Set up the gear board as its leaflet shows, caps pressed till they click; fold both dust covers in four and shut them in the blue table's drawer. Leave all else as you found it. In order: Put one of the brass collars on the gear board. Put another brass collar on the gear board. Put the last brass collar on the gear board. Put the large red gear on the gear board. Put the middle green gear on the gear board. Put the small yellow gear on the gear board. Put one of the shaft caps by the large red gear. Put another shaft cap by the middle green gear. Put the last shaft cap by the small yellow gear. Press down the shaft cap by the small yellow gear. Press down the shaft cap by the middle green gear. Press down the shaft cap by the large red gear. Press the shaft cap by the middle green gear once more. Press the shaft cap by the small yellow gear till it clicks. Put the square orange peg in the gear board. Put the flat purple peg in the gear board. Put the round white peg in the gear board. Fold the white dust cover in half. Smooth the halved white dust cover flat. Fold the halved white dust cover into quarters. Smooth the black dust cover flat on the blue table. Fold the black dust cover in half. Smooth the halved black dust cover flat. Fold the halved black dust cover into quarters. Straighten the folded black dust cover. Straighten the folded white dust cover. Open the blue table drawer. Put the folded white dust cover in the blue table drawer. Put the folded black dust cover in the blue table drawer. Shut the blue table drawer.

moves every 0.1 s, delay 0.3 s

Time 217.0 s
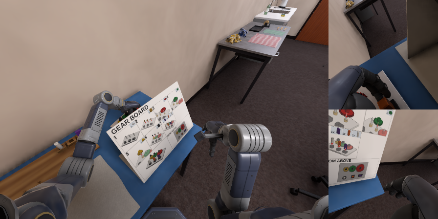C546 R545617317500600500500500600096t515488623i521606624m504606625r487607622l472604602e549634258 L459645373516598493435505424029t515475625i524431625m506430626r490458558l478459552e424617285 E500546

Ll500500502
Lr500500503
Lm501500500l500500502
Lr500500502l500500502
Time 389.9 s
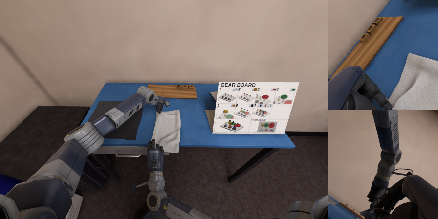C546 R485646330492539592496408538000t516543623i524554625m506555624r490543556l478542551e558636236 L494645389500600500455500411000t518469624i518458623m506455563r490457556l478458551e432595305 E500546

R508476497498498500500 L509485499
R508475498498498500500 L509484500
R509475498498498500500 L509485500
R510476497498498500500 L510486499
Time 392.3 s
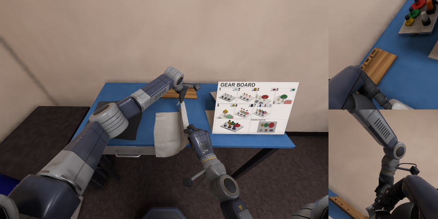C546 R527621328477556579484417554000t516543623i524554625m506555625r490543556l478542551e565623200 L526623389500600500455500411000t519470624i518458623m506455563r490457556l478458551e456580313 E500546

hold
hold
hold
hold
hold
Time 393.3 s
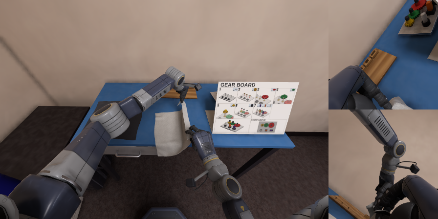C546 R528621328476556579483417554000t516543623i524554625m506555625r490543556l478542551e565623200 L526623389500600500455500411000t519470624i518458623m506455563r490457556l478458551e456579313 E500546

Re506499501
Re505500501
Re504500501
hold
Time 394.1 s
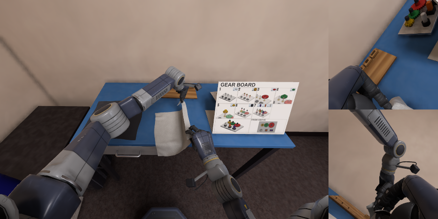C546 R528621328476556579483417554000t516543623i524554625m506555625r490543556l478542551e569622201 L526623389500600500455500411000t519470624i518458623m506455563r490457556l478458551e456579313 E500546

R494506496501501501500e491500496 L493506498
R491511495e483499493 L489510497
R489515494502501500500e478499492 L486513497
R486516493502501501500e476499492 L484515496
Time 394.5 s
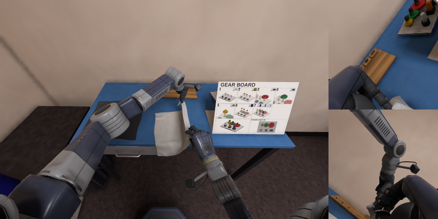C546 R527622328476556579483417553000t516543623i524554625m506555624r490543556l478542551e568622200 L526624388500600500455500411000t519470624i518458623m506455563r490457556l478458551e455581312 E500546

R485516493502502501500e476499493 L483515496e482510498
R484515494502502501500e477498495 L482514496e482509497
R483515494502502501500 L481513497e483510496
R483514493502502501500 L481513497e484510495
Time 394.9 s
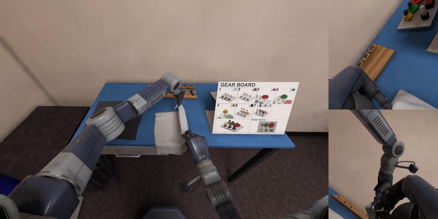C546 R522629326477554581486416552000t516543623i524553625m506555625r490543556l478542551e558622197 L521629387500600500455500411000t519470624i518458623m506455563r490457556l478458551e448585312 E500546

R482514493503502500500 L481513497
R481513494503501500500 L480512497
R481512494503501501500 L480512498
R481512494503502501500 L480512498
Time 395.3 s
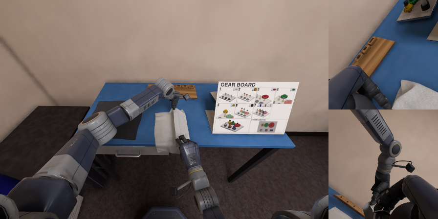C546 R515635324479551584489414549000t515543623i524553625m506555625r490543556l478542551e548621195 L513635385500600500455500411000t519470624i518458623m506455563r490457556l478458551e441590310 E500546

R481513494503502501500 L480511498
R482514495504502501500 L480511498
R483514495504502501500 L481512499
R483515495504502500500 L481512499
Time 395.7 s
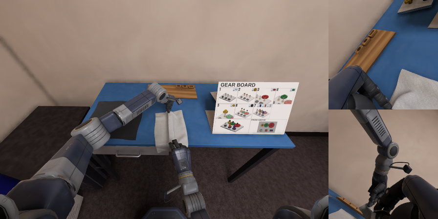C546 R507641323481546587491411545000t515543623i524553625m506555625r490543556l478542551e541621196 L505641384500600500455500411000t519470624i518458623m506455563r490457556l478458551e435594307 E500546

R483516496503502500500e493505510 L480512499e487505494
R483516496504503501500e498508512 L480512499
R484516496504503501500e501510515 L481511500
R485516497504502500500e501510516 L482511500
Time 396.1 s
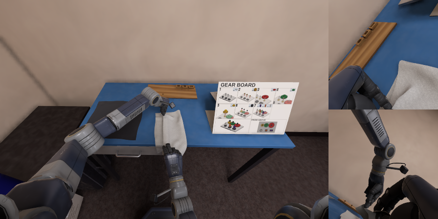C546 R500647322484541590493409540000t515543622i524553625m506556625r490543556l478542551e536622200 L498646383500600500455500411000t519470624i518458623m506455563r490457556l478458551e430598304 E500546

R487514497503502500500e498507514 L484509500
R492510497502502501500 L489506500
R495505497 L493503500
R498502497501500500500 L496501500
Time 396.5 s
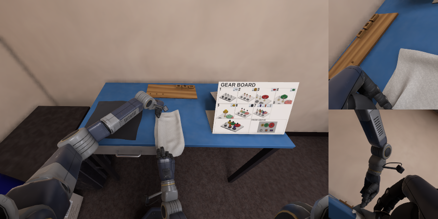C546 R493654322487536593495407535000t515543622i524553625m506556625r490543556l478542551e536626207 L490651383500600500455500411000t519470624i518458623m506455563r490457556l478458551e425600301 E500546

hold
hold
hold
hold
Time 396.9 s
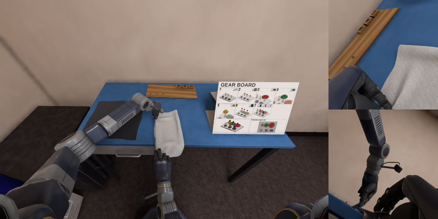C546 R491656321488534593496406534000t515543622i524553625m506556625r490543556l478542551e535627208 L487653383500600500455500411000t519470624i518458623m506455563r490457556l478458551e424601300 E500546

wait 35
L500500500501498500500
L501501500501496500500
L502503500501494500500
L502505499501491500500
L503506499502490500500
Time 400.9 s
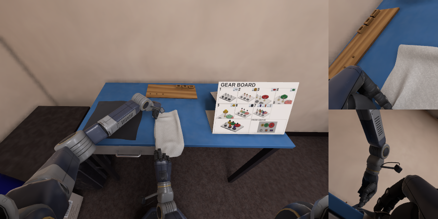C546 R491656321488534593496406534000t515543622i524553625m506556625r490543556l478542551e535627208 L488653383500600500457500410000t519470624i518458623m506455563r490457556l478458551e425601300 E500546

L503506499502490500500
L502504499501492500500
L501503499500495500500
hold
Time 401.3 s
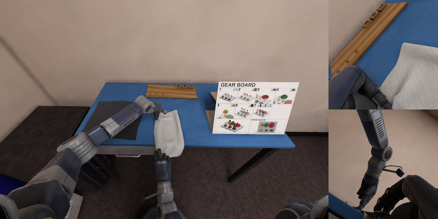C546 R491656321488534593496406534000t515543622i524553625m506555625r490543556l478542551e535627208 L489655383501600502468502405000t519470624i518458623m506455563r490457556l478458551e427603299 E500546

hold
hold
L501502501
L501502502t498489497i501504498m500500502r499501502l500501501
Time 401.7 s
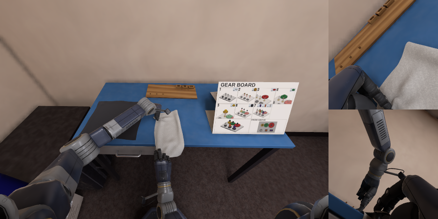C546 R491656322488534593496406534000t515543622i524553625m506555625r490543556l478542551e535627209 L489656383501600502474502403000t519470624i518458623m506455563r490457556l478458551e427604299 E500546

L500502503t497502500i498483503m500500506r500501503l501502505
L499502504t496511500i497472503m500503509r500502508l500501505
L499502504t496512500i496469501m500501508r500501505l501501507
L499503503t496511500i497474499m500500505
L500503502t497508500i498482498r500500502l501501503
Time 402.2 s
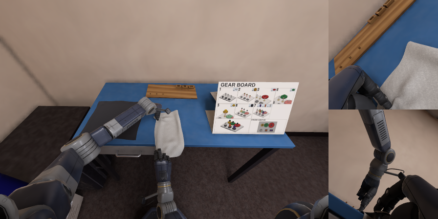C546 R491656322488534593496406534000t515543622i524553625m506555625r490543556l478542551e535627209 L489656384501600502474502403005t518472624i518448625m506456567r490458559l479460554e428603300 E500546

L500502501
L499502501i501503501r500500502
L499502502t499500500i501507502
L499502502i501507501r500501501
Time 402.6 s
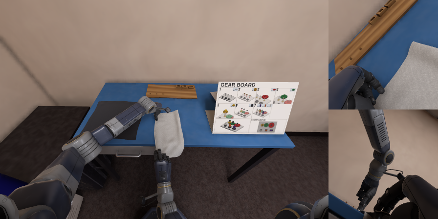C546 R491656321488534593496406534000t515543622i524553625m506555625r490543556l478542551e535627208 L489656385501600502474502403034t515485624i514417624m506456574r490459564l479461559e429602301 E500546

L499503502t499497500r500501501
L499502502t500493500i500505500l500500499
L500502502t501484498i501512498m500500497r500500497l500500498
L500502502t501475496i502518496l501500497
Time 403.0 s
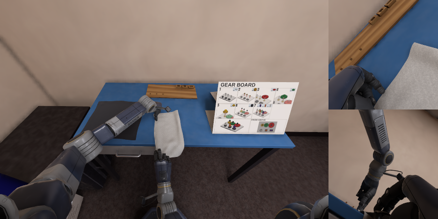C546 R491656321488534593496406534000t515543622i524553625m506555625r490543556l478542551e535627208 L489656387501600502474502403034t515489624i515423625m506456574r490460565l479461560e430602301 E500546

Lt501476496i502515496m500500497r500500497
Lt500484498i500506499m500500497r500500497l501500497
Li499500501m500500497r500500497
Lt500502501i499497502m500500497r500500497l500500498
